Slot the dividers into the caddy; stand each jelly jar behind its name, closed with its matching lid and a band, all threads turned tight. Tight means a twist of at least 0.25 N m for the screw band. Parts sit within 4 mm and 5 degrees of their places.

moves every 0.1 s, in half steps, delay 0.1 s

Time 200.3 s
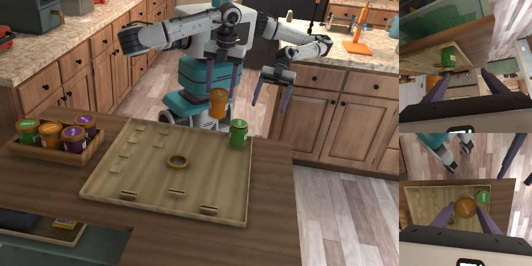C534 R530634514500600500599500483071e459590502 L575650525469547417594500465095e650622633

R511500494500416500500e508492501
R511496494500416500500e510498498
R513496494500416500500e513504496
R513498494498416500500e512496498
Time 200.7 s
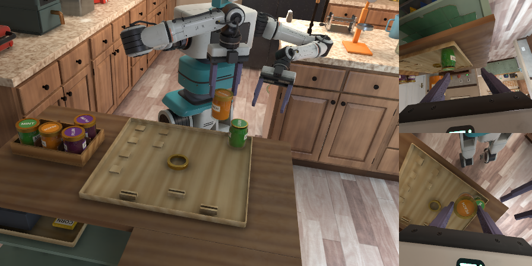C534 R532634512500600500589500546071e461589502 L575650525469547417594500465095e650622633

R511498494498418500500e508490501
R511498494500418500500e508498499 L496500501
R511498494500416500500e511506496 L479500498500506500500
R513498494500416500500e510498498 L456500494500512500500
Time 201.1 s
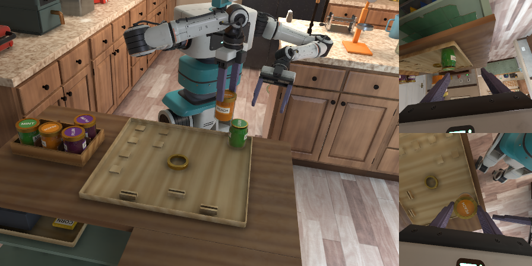C534 R535635511500600500543500590071e464589501 L573650524467547418593500463095e650622632

R513496494500416500500e511486502 L423502489500518500500
R511496494500416500500e508494501 L396502486500524500500
R511498494500420498500e509508496 L396502478500524500500
R509498494500428498500e509508496 L411502467500518498500
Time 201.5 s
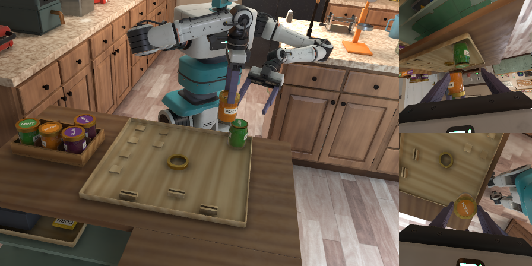C534 R538635509500600500480500598071e466589501 L553651521454547424586500449095e645623616

R508496497498446500500e508500499 L432502461500510500500
R504498499498466500500e504494501 L450504458500506500500
R502498500500484500500 L462504456
L470504457
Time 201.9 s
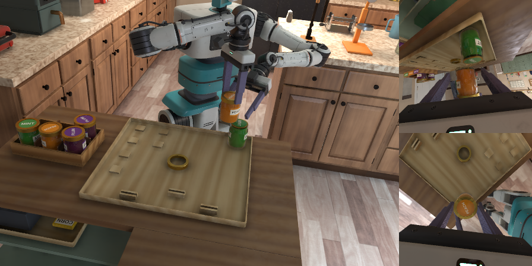C534 R539635509500600500453500588071e467588501 L541651511451547427583500444095e637624602

L477502461
R500496500500500500500 L481502471
L489500486
hold
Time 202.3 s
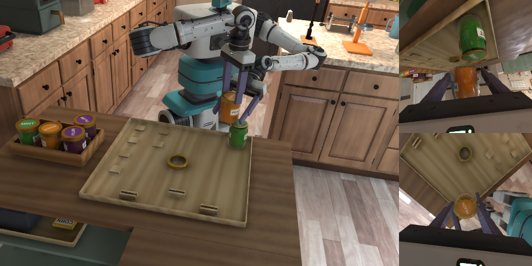C534 R539635509500600500453500588071e467588501 L536652505451547427583500444095e632625596

hold
hold
L500500500500500500469
hold
hold
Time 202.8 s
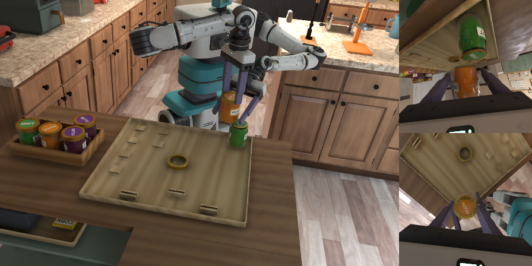C534 R539635509500600500453500588071e467588501 L536652505451547427583500444095e632625596

hold
hold
hold
R500498502500502500500
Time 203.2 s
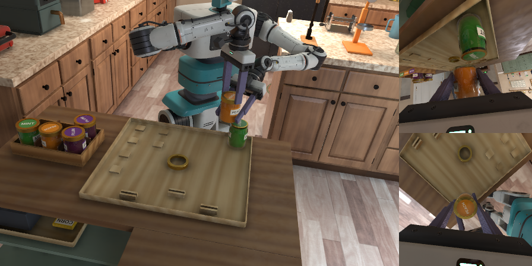C534 R539635509500600500453500588071e467588501 L536652505451547427583500444068e632625596

R500498502500514500500 L500500500500500500496
R500498500500532500500
R500498500500556500500e494490503
R500498500500578500500
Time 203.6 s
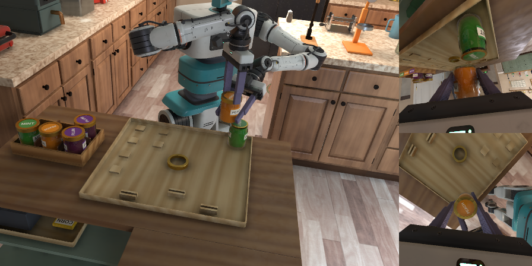C534 R539635509500600500476500597071e467587501 L536652505450547427583500444068e632625596

R500498502500590500500
R500498502500592500500e497486505
R500498500500592500500
R500498500500594500500
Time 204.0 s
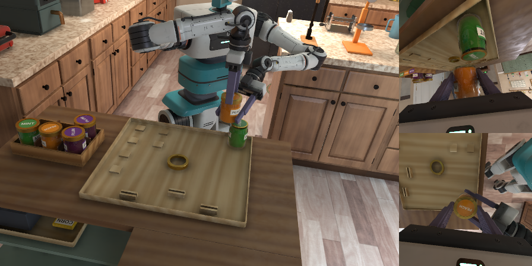C534 R539635509500600500545500589071e466585502 L537652505450547427583500444068e632625596

R500498500500594500500e495486505
R500498500500594500500
R500496500500594500500
R500498500500594500500e497486505
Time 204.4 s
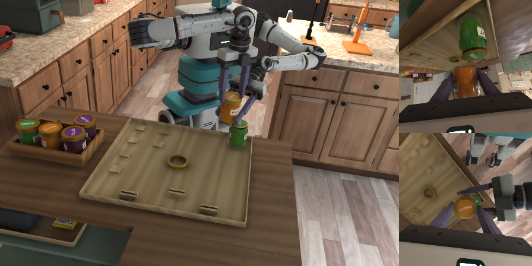C534 R539635509500600500592500539071e466582503 L536652505449547428581500442068e632624596

R500498498500592500500 L504500499498494500505
R500498500498584500500
R502498498498572500500 L504498499
R500498498498556500500e495490505
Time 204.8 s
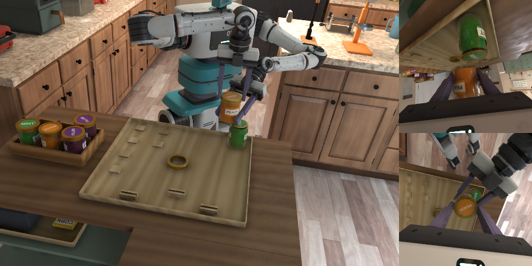C534 R539635509500600500598500480071e465580504 L536652505448547428581500442068e633624597

R498498500500540500500
R500498500500526500500
R500498500500516500500
hold
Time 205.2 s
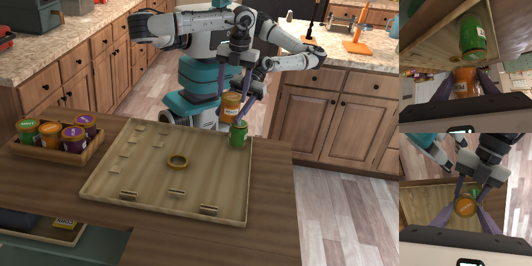C534 R539635509500600500592500461072e465579504 L536652505449547428582500443068e632624597

hold
L502498500500496500500
L502498500500496500528
hold
L502498502
hold
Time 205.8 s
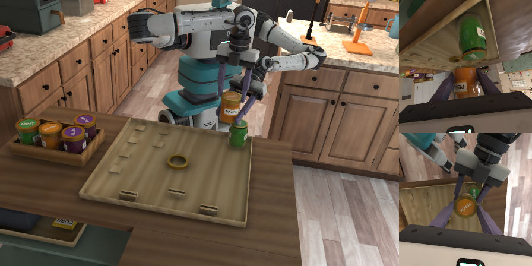C534 R539635509500600500592500460071e465579504 L536652505450547427582500443078e632625597

hold
hold
hold
hold
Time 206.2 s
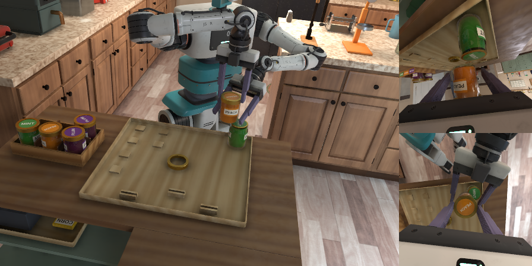C534 R539635509500600500591500459071e465579504 L537652505451547427583500444096e632625597

L511500514
R496496501500498498500 L522498533
R473496499501494492500 L535496551
R441496498499490484500 L545496561500498500500
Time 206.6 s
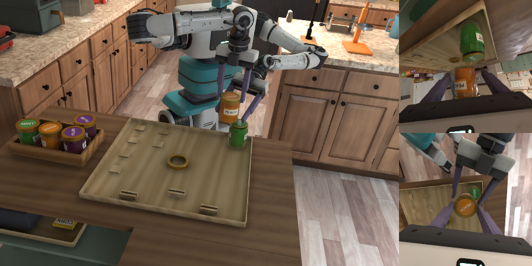C534 R537635509503600500592497462071e461580505 L542651512451547427583500444096e637625603

R402498497499486484500 L561494558500494500500
R375498496498480486500 L578494549500488500500e545488583
R363498496493476485500 L598496535500480500500
R360498499491476483500 L612496523500476500500
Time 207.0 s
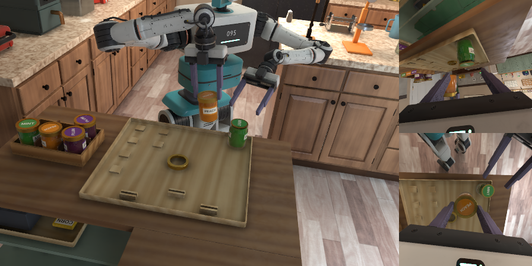C534 R511635508517599498596483476071e430595516 L559650522458547422588500453096e647624621

R364498502488476492500 L617498516502474500500
R374498502486478502500 L616498514502472500500
R394498501489480506500 L600498513500476500500
R409496500491482506500e471552552 L579498510500480500500e507488550
